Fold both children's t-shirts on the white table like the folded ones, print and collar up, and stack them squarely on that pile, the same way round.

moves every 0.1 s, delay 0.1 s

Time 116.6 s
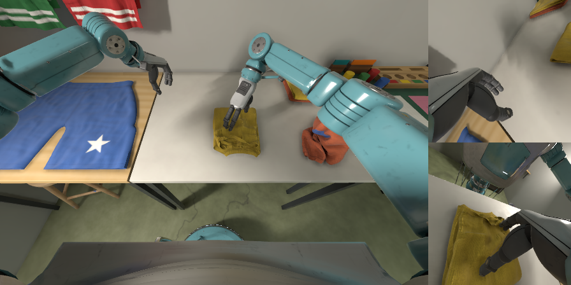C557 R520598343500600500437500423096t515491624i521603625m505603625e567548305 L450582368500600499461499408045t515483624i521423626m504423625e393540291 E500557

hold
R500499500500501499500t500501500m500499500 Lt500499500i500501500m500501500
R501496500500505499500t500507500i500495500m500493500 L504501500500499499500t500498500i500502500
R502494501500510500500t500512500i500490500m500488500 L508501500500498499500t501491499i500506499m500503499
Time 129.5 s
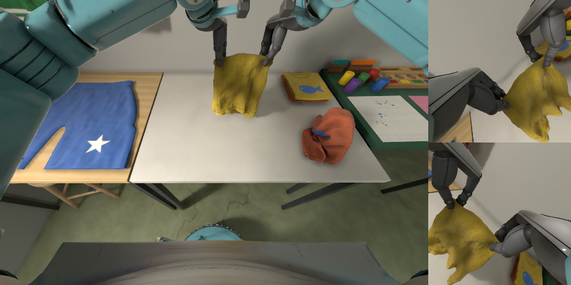C557 R535553363487599504482493598003t516533625i522551626m506552626e601530293 L502553362514599505482507402002t515467625i522451625m504450627e427526305 E500557

R500486517503501501500e493492504 L501487517504499499500
R500488518503501501500e493492504 L500488517504499499500
R500490517503501501500 L500490517503499499500
R501492516503501501500 L500492516503499499500
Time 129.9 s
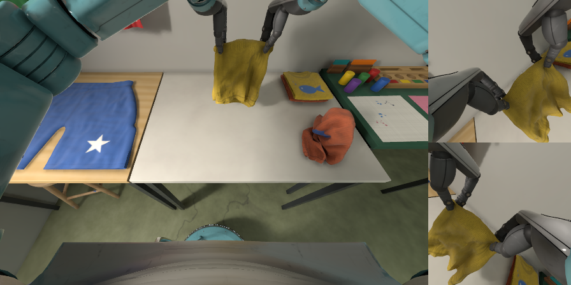C557 R535547370485599509483489598003t516534625i522551626m506552626e597527295 L502547370515598509484512402002t515467625i522451625m504450627e430523305 E500557

R501493515503501501500 L500493515503500499500
R500495515503501501500 L500494515503500499500
R500496515504501501500 L500495514503499499500
R500497513 L499496514503499499500
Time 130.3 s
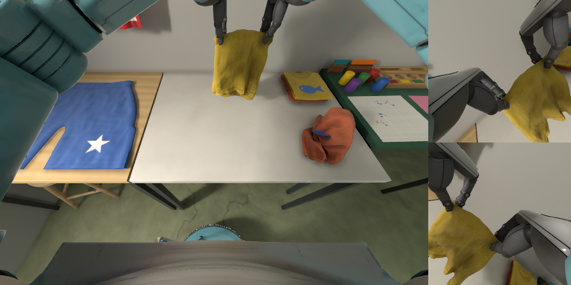C557 R535544377484598513485484598003t516534625i522551626m506552626e594526297 L502544377516598513485516402002t515467625i522451625m504450627e433523305 E500557

R500497512503500500500 L500497513503500499500
R500497512503500500500 L500498512503500500500
R500498511503500500500 L500498511503499500500
R500499507
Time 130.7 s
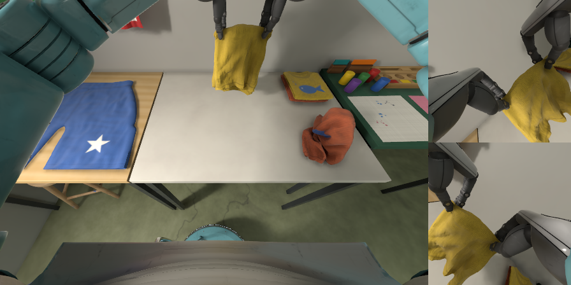C557 R535543383484597517485480597003t516534624i522551626m506552626e591526299 L502543382517597517485520403002t515467625i522451625m504450627e436522305 E500557

L500500502
hold
hold
hold
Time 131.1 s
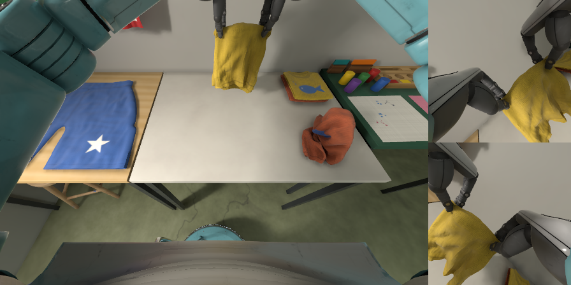C557 R535543384484597518485479597003t516534624i522551626m506552626e590526299 L502543383517597518486521403002t515467625i522451625m504450627e437522305 E500557

hold
hold
hold
hold
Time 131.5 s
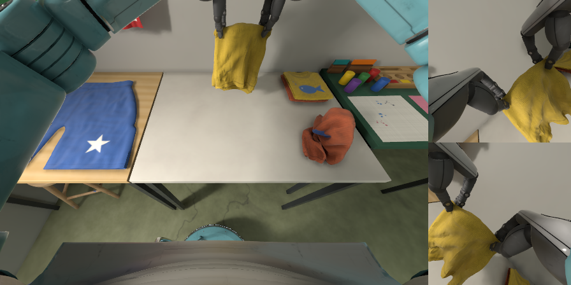C557 R535543384484597518485479597003t516534624i522551626m506552626e591526299 L502543383517597518486521403002t515467625i522451625m504450627e437522305 E500557

hold
hold
hold
hold
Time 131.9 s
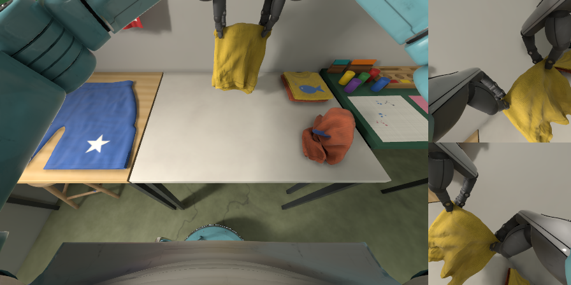C557 R535543384484597518485479597003t516534624i522551626m506552626e591526299 L502543383517597518486521403002t515467625i522451625m504450627e437522305 E500557

hold
hold
hold
hold
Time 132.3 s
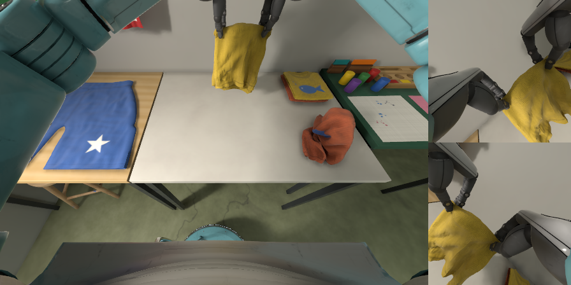C557 R535543384484597518485479597003t516534624i522551626m506552626e591526299 L502543383517597518486521403002t515467625i522451625m504450627e437522305 E500557

hold
hold
hold
hold
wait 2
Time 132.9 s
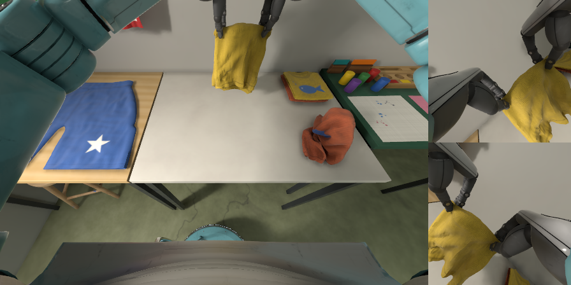C557 R535543384484597518485479597003t516534624i522551626m506552626e591526299 L502543383517597518486521403002t515467625i522451625m504450627e437522305 E500557

hold
B501497500
B503490500
B504480500
B506470500
B508462501
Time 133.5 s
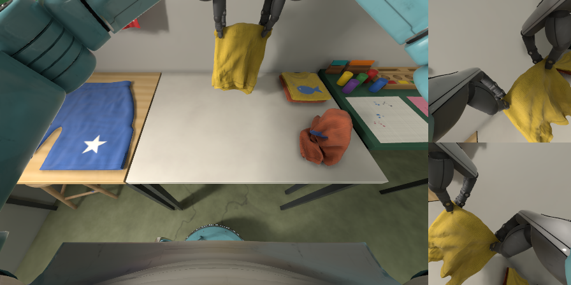C557 R535543384484597518485480597003t516534624i522551626m506552626e591526299 L502543383517597518486521403002t515467625i522451625m504450627e437522305 E500557

B510455501
B511448501
B513443501
R502500500 B514439501
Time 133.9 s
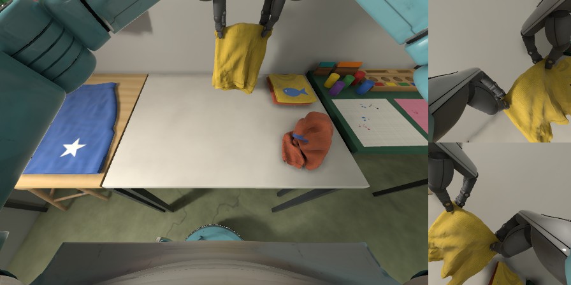C557 R535543384484597518485480597003t516534624i522551626m506552626e591526299 L502543383517597518486521403002t515467625i522451625m504450627e437522305 E500557

B514436500
B514434500
B514434501
B514436501
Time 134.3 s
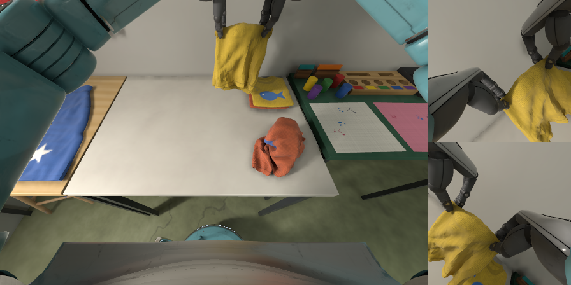C557 R535543384484597518485479597003t516534624i522551626m506552626e591526299 L502543383517597518486521403002t515467625i522451625m504450627e437522305 E500557

B513439501
B512443501
B511447501
B510454500
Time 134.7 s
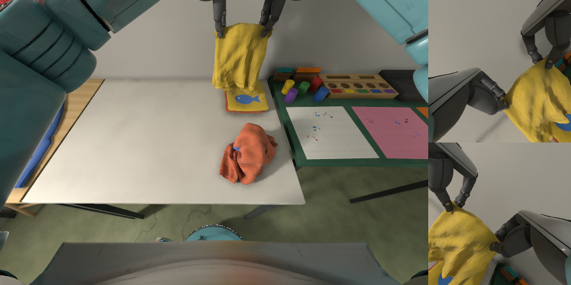C557 R535543384484597518485480597003t516534624i522551626m506552626e590526299 L502543383517597518486521403002t515467625i522451625m504450627e437522305 E500557

B509461500
B507469501
B505478501
B503487500
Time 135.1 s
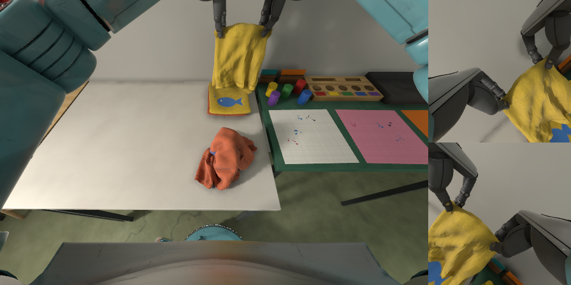C557 R535543384484597518485480597003t516534624i522551626m506552626e590526299 L502543383516597518486521403002t515467625i522451625m504450627e437522305 E500557

hold
hold
hold
hold
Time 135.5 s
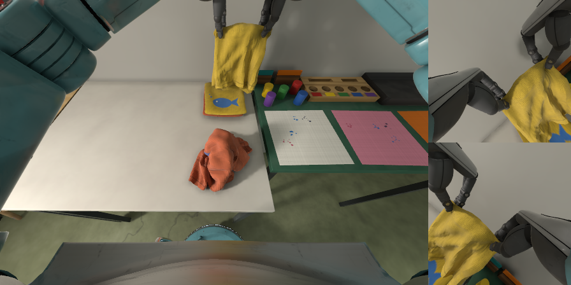C557 R535543384484597518485479597003t516534624i522551626m506552626e591526299 L502543383517597518486521403002t515467625i522451625m504450627e437522305 E500557

hold
hold
hold
hold
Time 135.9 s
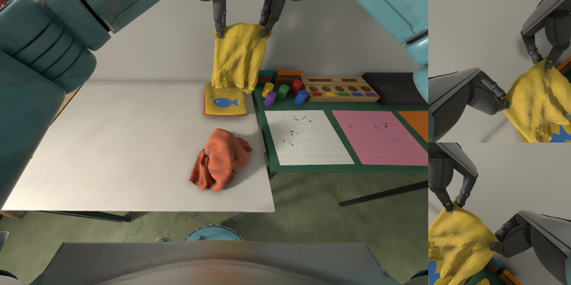C557 R535543384484597518485479597003t516534624i522551626m506552626e591526299 L502543383517597518486521403002t515467625i522451625m504450627e437522305 E500557

hold
hold
hold
hold
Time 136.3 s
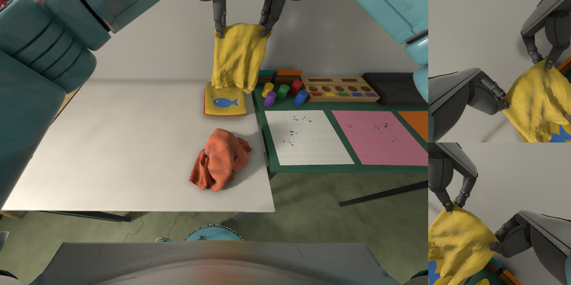C557 R535543384484597518485479597003t516534624i522551626m506552626e591526299 L502543383517597518486521403002t515467625i522451625m504450627e437522305 E500557

hold
hold
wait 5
R498499502502500500500 L498499503502500500500
R496498505504501501500 L496498505504500499500
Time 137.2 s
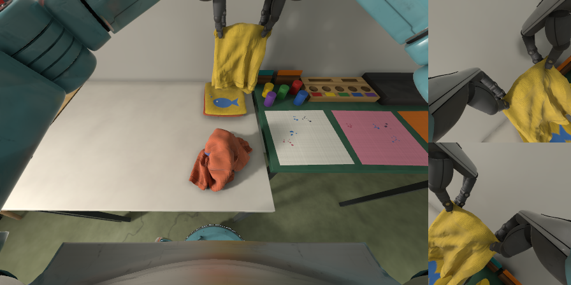C557 R535543384484597518485479597003t516534624i522551626m506552626e591526299 L502543383517597518486521403002t515467625i522451625m504450627e437522305 E500557

R495499507505501501500 L494499507505499499500
R494499507506501501500 L494499508506499499500
R494499508507501502500 L494499509506499499500
R494499510507501502500 L494499510507499498500
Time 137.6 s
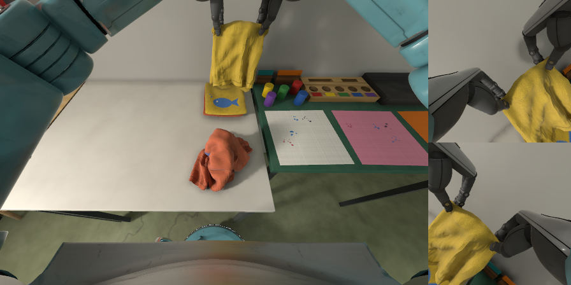C557 R533542387483595525487473595003t516534624i522551626m506552626e590527299 L500542386518595525487528405002t515467625i522451625m504450627e435523306 E500557

R494499511507501501500t503535484 L494500511508499498500
R494500511508502501500 L493500512508499498500
R494500511509502502500 L494500512508499498500
R494500512509501502500 L495500512508499499500
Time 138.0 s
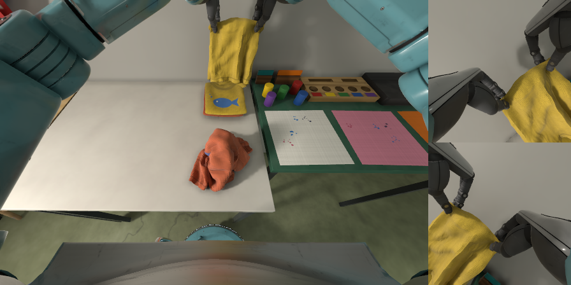C557 R530542392482592535489462592003t517534624i522551626m506552627e588530300 L498541392519591536489538408002t515467625i522451625m504450627e432526306 E500557

R495501513509501502500 L495501513509499499500
R495501513509501502500 L494501514509499498500
R496502513508501502500 L495503513508499498500
R497503513508502501500 L496503513508499499500
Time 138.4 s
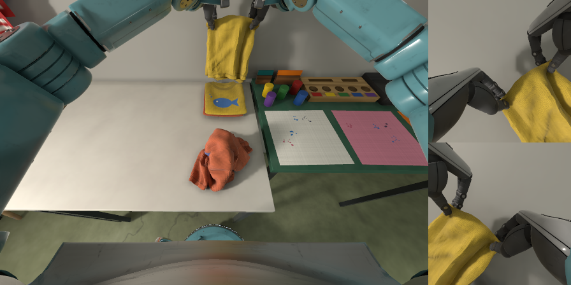C557 R528542397479586547492450586003t517534624i522552626m506552627e587533301 L495542398521586547492549413002t515467625i522451625m504450627e430529306 E500557

R497504512508502501500 L497504512508499499500
R497504511508501501500 L497504512508499498500
R498504511507501502500 L497504511507499498500
R498504510507501502500 L498504510506499499500
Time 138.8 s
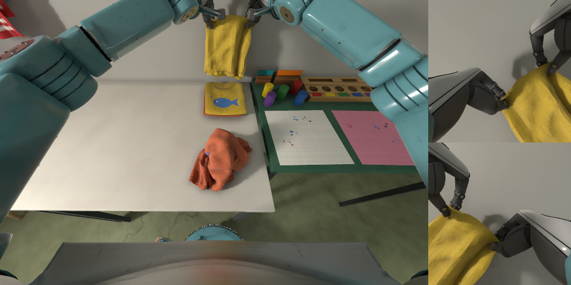C557 R526543403479580557494441580003t516534624i522552626m506552627e584537302 L494543403522579557494559420002t515467625i522451625m504450627e430533306 E500557

R498504509506501501500 L498504509506499499500
R499503508505501500500 L498503507505499499500
R500502505 L499503504
L500501502501500500500
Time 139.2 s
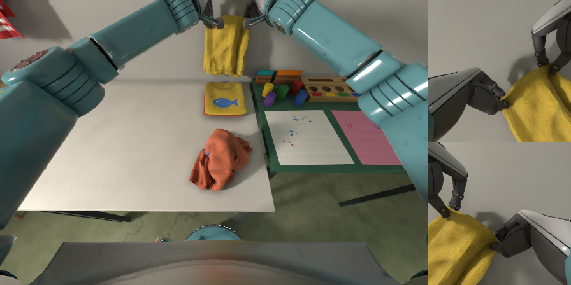C557 R526544407479574564496434575003t516534624i522552626m506552627e581541302 L493544407522574563496566425002t515467625i522451625m504450627e431536306 E500557

L500499500501500500500
hold
hold
L500500500
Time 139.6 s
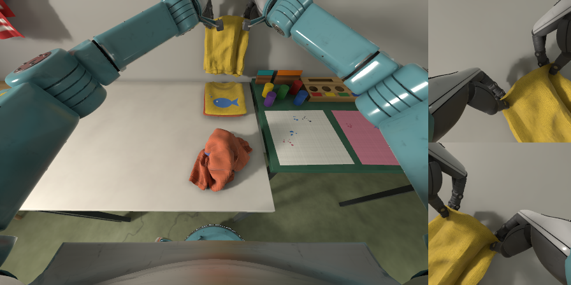C557 R525545408479574564496434575003t516534624i522552626m506552627e581541303 L493544408522573564496566425002t515467625i522451625m504450627e432537306 E500557

hold
R499500499
R499499499 L499499499
hold
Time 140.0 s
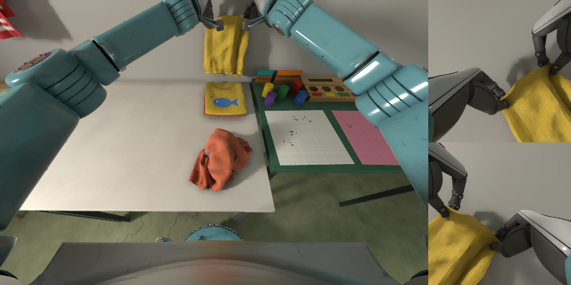C557 R525545408479574564496434575003t516534624i522552626m506552627e581541303 L493545408522573564496566425002t515467625i522451625m504450627e432537306 E500557

hold
hold
hold
hold
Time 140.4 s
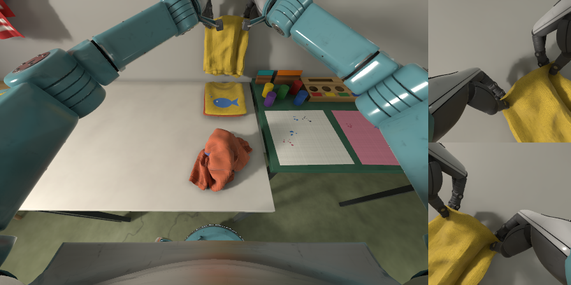C557 R525544408479574564496434575003t516534624i522552626m506552627e581541303 L493544408522573564496566425002t515467625i522451625m504450627e431537306 E500557

hold
hold
hold
hold
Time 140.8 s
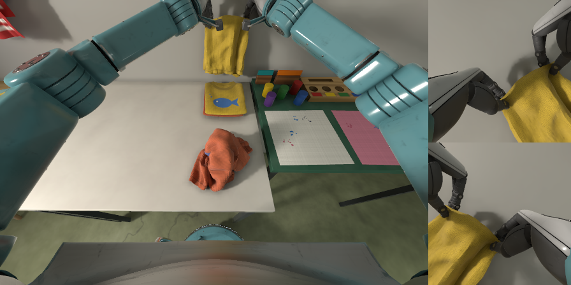C557 R525544408479574564496434575003t516534624i522552626m506552627e581541303 L493544408522573564496566425002t515467625i522451625m504450627e431537306 E500557

hold
hold
hold
hold
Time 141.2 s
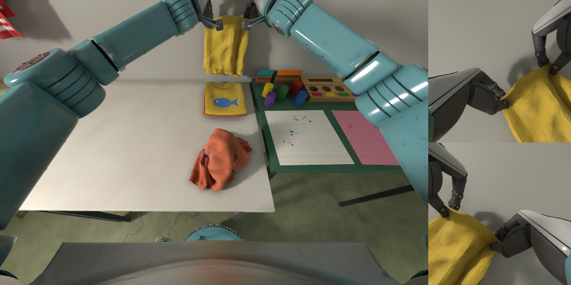C557 R525544408479574564496434575003t516534624i522552626m506552627e581541303 L493544408522573564496566425002t515467625i522451625m504450627e431537306 E500557

hold
R500501502502500501500 L500501502501500500500
R500501503503500501500 L500501504502500500500e502499500
R500503504503500501500 L500502505503500499500e502501500
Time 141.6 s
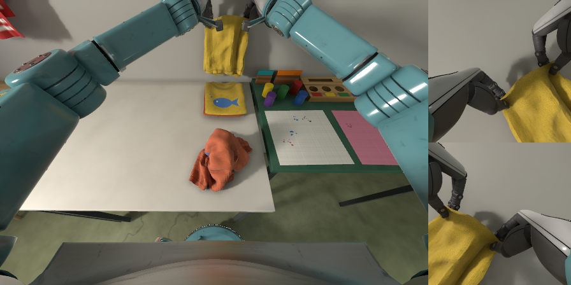C557 R525545408478572565497433574003t516534624i522552626m506552627e581541303 L493545408522573565496567426002t515467625i522451625m504449627e431537306 E500557

R500503505504501501500 L501503505504499499500
R500504505504501501500 L500505505505499499500
R500505505505501501500t503535484 L500506505505499499500
R500507505505501501500e497508500 L499507504505499499500
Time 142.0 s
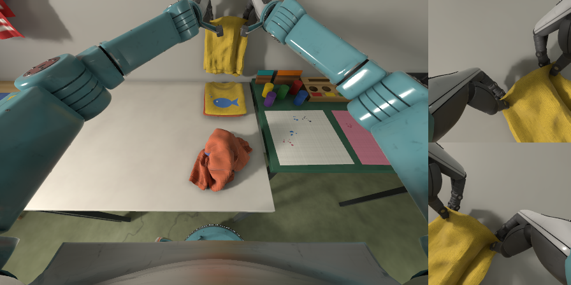C557 R525546410478569569498429570003t516534624i522552626m506552627e580544303 L493546411522569569498571430002t515467625i522451625m504449627e433539306 E500557

R500508504505501501500 L500508504505499499500
R500509503505500501500 L500509503505500499500
R500511501505500501500m499485492 L500510502504500499500
R500514501 L500515501503499500500
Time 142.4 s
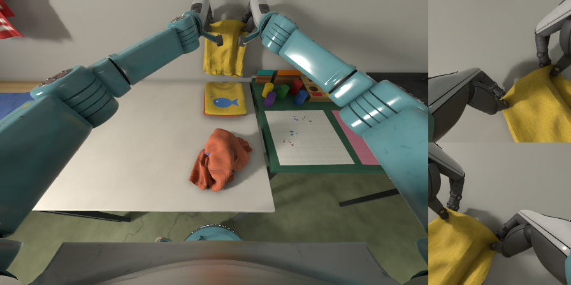C557 R525549412477563574500424565003t516535624i522552626m506552627e578548302 L493549412523563574499576435002t515467625i522451625m504449627e434543305 E500557

R500517501 L501518500502499500500
R500519501501500500500 L500519500
R500519499 L499518499501500500500
R500513496 L500513496
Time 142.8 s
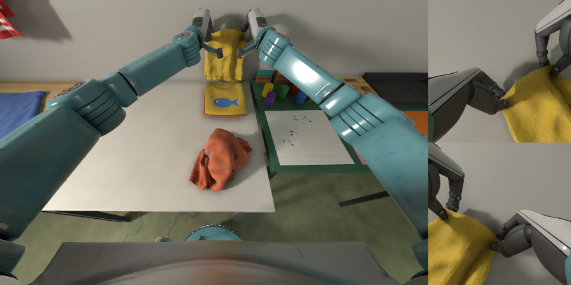C557 R525557412477561576500422563003t517534624i522552626m509552627e577554301 L493557412522562576500577437002t515467625i522451625m504449627e436549304 E500557

R500507492 L500508492499500500500
R500505486499500500500 L499504487e486501499
R500503482498500500500 L500504482498501500500e482502498
R500504481497500500500 L500504481497501500500
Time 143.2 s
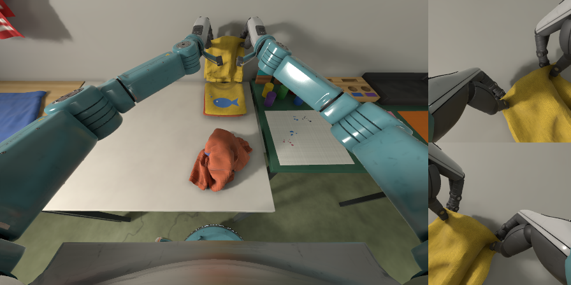C557 R525560408477562575500423564003t517534624i522552626m509552627e579559299 L493560408522562575500577436002t515467625i522451625m504449627e432552304 E500557

R500505483497500499500 L500505483497500501500
R500506485497499499500 L500505485497500501500
R500506487497499499500 L500505486497501501500
R500506488497500500500e509498497 L500506488
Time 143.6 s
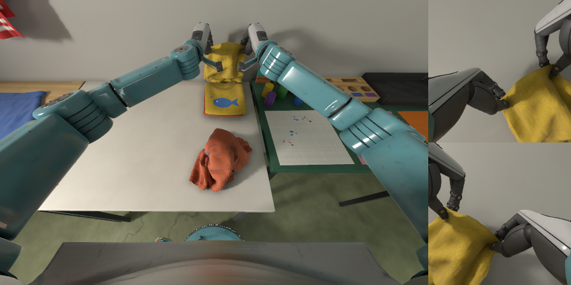C557 R525562401478565572499426567003t517534624i522552626m509552627e584560296 L493562401522566572499574433002t515467625i522451625m504449627e426554302 E500557

R500505488497500500500 L499506489498500500500
R500505489 L500506489497500500500
R500506490498499499500 L500505490497500501500
R500505492498499499500 L500505492498501501500
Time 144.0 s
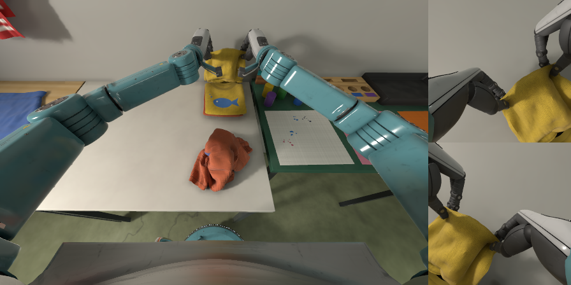C557 R525565396478568570499428570003t517534624i522552626m509552627e588560295 L493565396522569569498571430002t515467625i522451625m504449627e423555301 E500557

R500504493498500500500 L500505493498501500500
R500503496
hold
L500500500
